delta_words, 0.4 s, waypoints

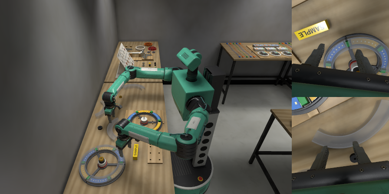R -274 1012 1136, 1 100 1, -24 1 -97, 57. L -136 976 795, 0 100 0, -53 0 -85, 73. Base. Camera 1104, 0 58 82, 100 1 0

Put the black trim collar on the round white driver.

R left 90 down 15 near 15 ccw 7 tipleft 1 L right 0 cw 1 B500500500
